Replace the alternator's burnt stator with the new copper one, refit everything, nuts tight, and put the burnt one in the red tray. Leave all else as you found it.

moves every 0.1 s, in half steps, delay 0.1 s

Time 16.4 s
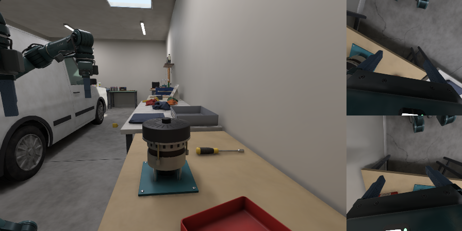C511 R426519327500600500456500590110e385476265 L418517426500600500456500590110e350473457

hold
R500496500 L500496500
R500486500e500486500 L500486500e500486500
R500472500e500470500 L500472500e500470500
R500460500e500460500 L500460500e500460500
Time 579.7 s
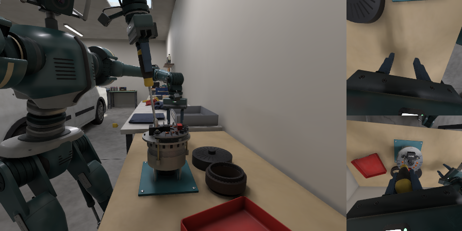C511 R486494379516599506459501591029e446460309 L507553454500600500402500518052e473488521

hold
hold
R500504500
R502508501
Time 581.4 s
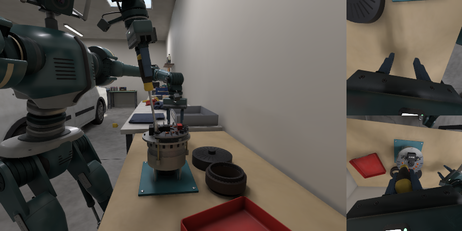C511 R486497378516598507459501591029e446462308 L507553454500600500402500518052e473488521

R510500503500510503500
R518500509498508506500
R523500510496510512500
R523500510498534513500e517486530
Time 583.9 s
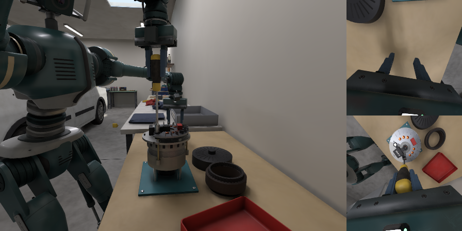C511 R492498381499600499589500455029e448447320 L507553454500600500402500518052e473489521

R500500500500582503500
R500500500500554503500
R500500500500542503500e493486502
R499500502500540503500
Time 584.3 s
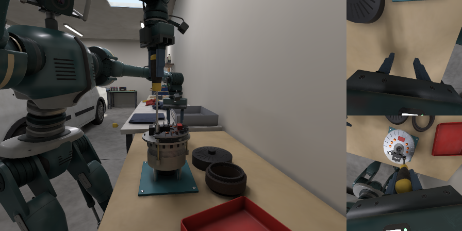C511 R492498381499600500551500414029e446445321 L507553454500600500402500518052e473488521

R499500502500540503500
R500500500500538503500
R498500499502524501500
R498500499502510501500
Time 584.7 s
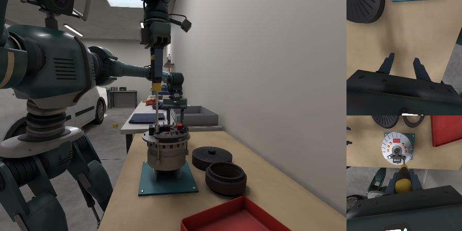C511 R492498381498600500532500405029e446443321 L507553454500600500402500518052e473488521

hold
R500500500
R500500500502508501500
R499500502502528501500
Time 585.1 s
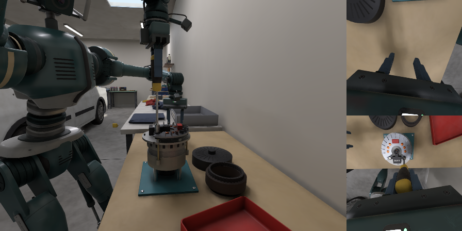C511 R492498381499600500530500405029e446443321 L507553454500600500402500518052e473488521

R499500502500548503500
R499500502500556503500
R500500500500560503500
R500500500502560501500
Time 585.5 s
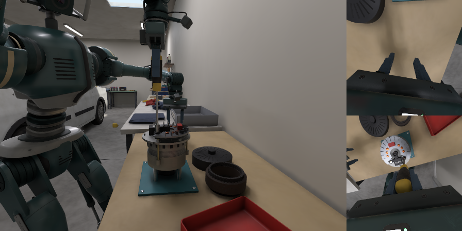C511 R492498381499600500489500401029e444441322 L507553454500600500402500518052e473488521

R500500500502556501500
R500500500502542501500
R499500502502526501500
R500500500502516501500
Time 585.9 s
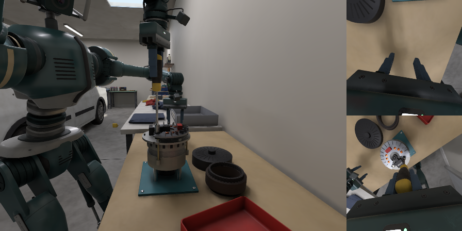C511 R492498381499600501467500405029e443439322 L507553454500600500402500518052e473488521

R500500500502502501500
hold
hold
hold
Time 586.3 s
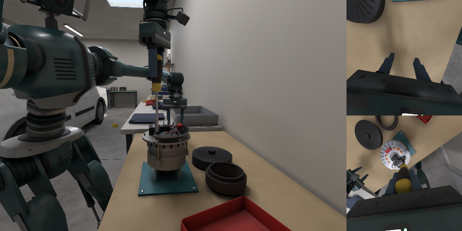C511 R492498381499600501467501406029e443439322 L507553454500600500402500518052e473488521

hold
R500500500500492500500
R500498500500486500500
R500488500500488500500
R499476502
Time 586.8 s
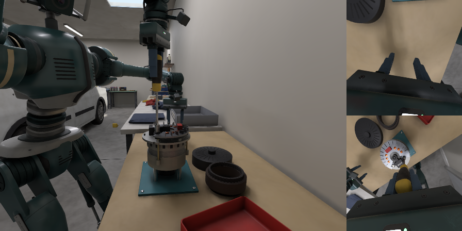C511 R492497381498600501473500404029e444440322 L507553454500600500402500518052e473488521

R499474502
R500478497 L502500497
R500478483500506500500 L516502482500496500500
R499478462500514500500 L536502462500494500500
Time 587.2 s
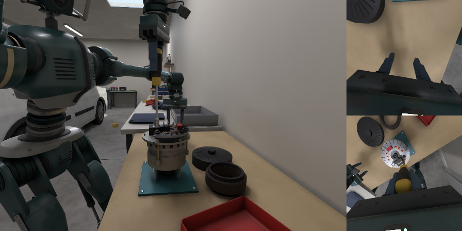C511 R492492380499600501472500404029e442438322 L508553452500600500401500516052e475489519

R497488428500522500500 L556502442500490500500
R498502400498526499500 L569504425500488500500
R496510386498528499500 L578504416500486500500
R495510384500528500500e450514440 L578504416501484498500
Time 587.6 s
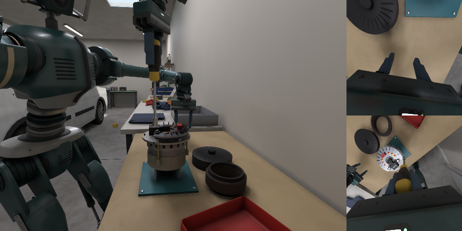C511 R491491363500600500458500409029e434440310 L520554440499600500400499510052e486491503

R495510384500528500500 L580504415501484498500
R495508384498530499500 L578506416500486497500
R495510391497528500500 L572520424500486497500
R496508399499526502500 L563534437498484499500
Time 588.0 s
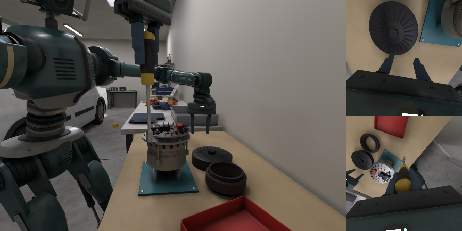C511 R490493335500600500437500422029e424444299 L538556420499600500400499497052e494493479

R498506423500520500500 L538542463498488499500
R499504449498512499500 L515540486500492497500
R499500474498506499500 L504526501
L502508501
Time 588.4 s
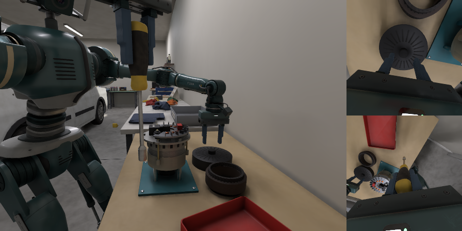C511 R490494323500600500429500429029e420447295 L543564415499600500401499490052e494497470

hold
L500500500
R499500502 L500502500
L500518500
L503534500
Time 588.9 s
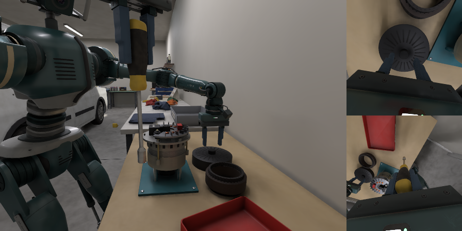C511 R490494323500600500429500430029e420447295 L543565415500600500401500490052e494497470

L503538500
L500532500
L499520502
hold
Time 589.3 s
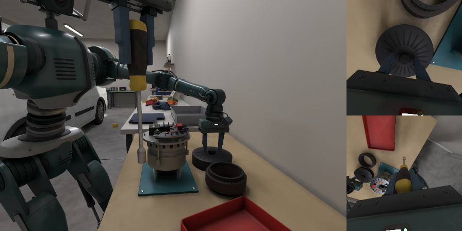C511 R490494323500600500429500430029e420447295 L543572415500600500401500490052e493501468

hold
L500500500500500500460
L500500500500500500460
L500500500500500500460
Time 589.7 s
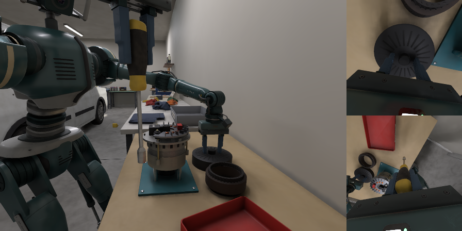C511 R490494323500600500429500430029e420447295 L543572415500600500401500490042e493501468

L500500500500500500462
hold
hold
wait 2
L500470500
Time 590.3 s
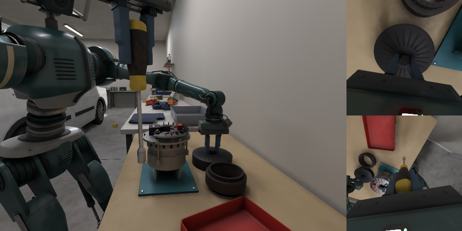C511 R490494323500600500429500430029e420447295 L543572415500600500401500490029e493501468

L500434500
L501400498
L498378499
L497368498
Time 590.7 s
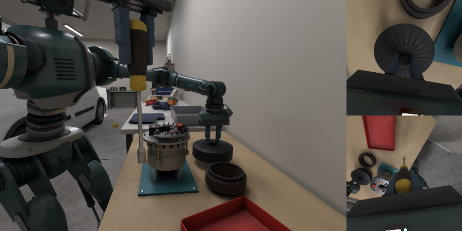C511 R490494323500600500429500430029e420447295 L544557415500600500401500490029e494491472

L492368497
L477376488
L460384477
L431408463
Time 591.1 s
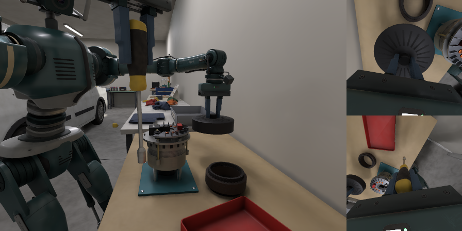C511 R490494323500600500429500430029e420447295 L539526412500600500401500490029e495479473

L406440449e496468502
L393476442e499480492
L389502438
L390520440
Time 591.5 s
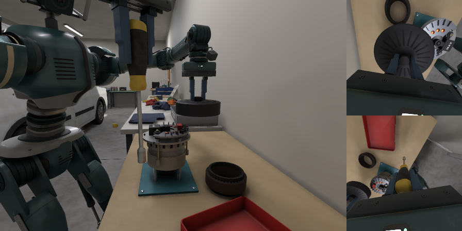C511 R490494323500600500429500430029e420447295 L517519400500600500401500490029e494474471

L397524444
L418522456
L446514472
L471508485
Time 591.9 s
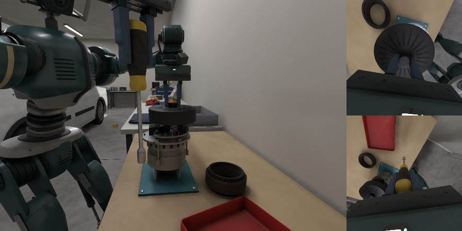C511 R490494323500600500429500430029e420447295 L500522391500600500400500490029e495476466

hold
hold
L501500498
L501502498
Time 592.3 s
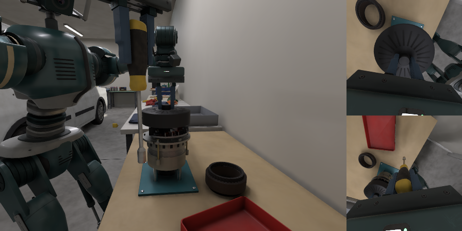C511 R490494323500600500429500430029e420447295 L498523390500600500401500490029e495476465

L501518498
L500536500
L500544500
L502542501500500497500
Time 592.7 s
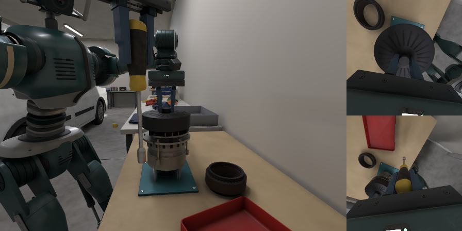C511 R490494323500600500429500430029e420447295 L498528390500600500400500490029e495479465

L500532500
L500520500
L500518500
L500520500
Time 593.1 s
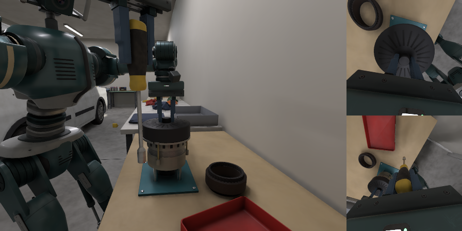C511 R490494323500600500429500430029e420447295 L498534390500600500400500490029e495481466

L500528500
L502534501
L501534498
hold
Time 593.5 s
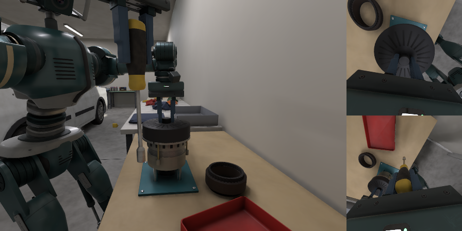C511 R489494323501600500429500430029e420447295 L498534390501600499401501490029e495482466

hold
L500524500
L500516500
L500508500
L500500500
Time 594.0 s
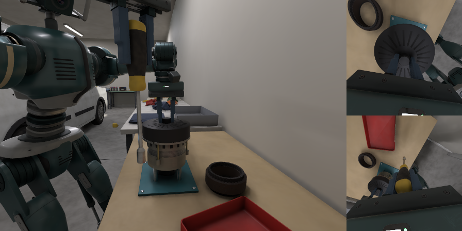C511 R490494323500600500429500430029e420447295 L498534390501600499401501490029e495482466

hold
L500498500
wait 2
L500500500502502501523
hold
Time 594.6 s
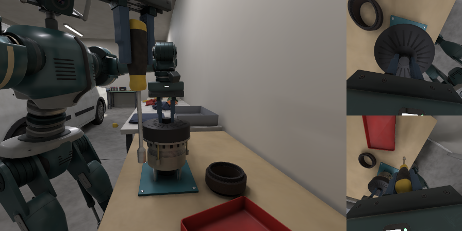C511 R490494323500600500429500430029e420447295 L498534390501600499400501490031e495482466

hold
hold
L500500500
hold
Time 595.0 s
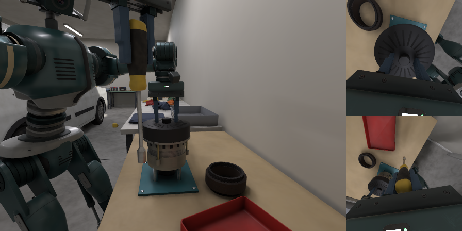C511 R490494323500600500429500430029e420447295 L498534390500600500400500491052e495481466

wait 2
R504496515502478497500e500494503 L500472500
R507492530506454492500 L502442501499496502500
R509486547508432483500 L508426503495476506500
R511484558508418479500 L516428509490454513500
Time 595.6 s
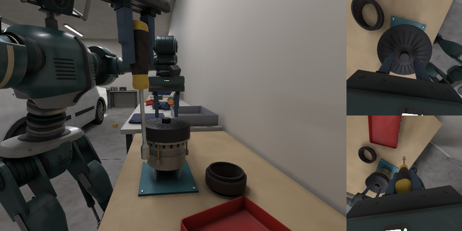C511 R491493329506600504454507411029e420447294 L499524390498600498401498483052e495477466

R513482562506410475500 L523438512487434520500
R515482566505404474500e506508499 L529446515486420525500
R515482566501404468500 L531452516489414532500
R512482567498406466500 L529452515492414534500
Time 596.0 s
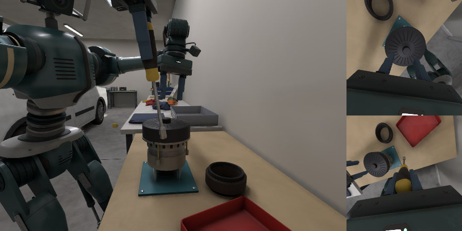C511 R494490341516598515514512402029e421450294 L504513393487598487421482441052e494475473

R512482564495410464500 L529452515497416538500
R512482564493412462500 L529452515499418542500
R513480565491410458500e513508502 L531450516502420544500
R513480565488412456500e514506505 L530450517505422546500
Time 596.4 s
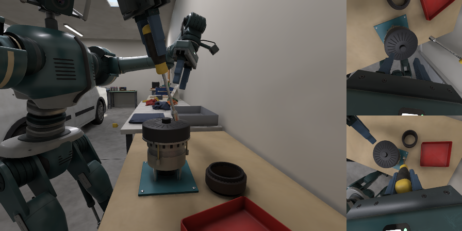C511 R497485357529592527580493440029e424452294 L511501397470590469487464408052e494473477

R512480564485414454500e516508505 L530450517509424552500
R512482564482416451500e518510506 L531450516512426554500
R513484562479418449500e520510507 L530452513515432554500
R515488559477422448500e521514506 L526456515514440551500
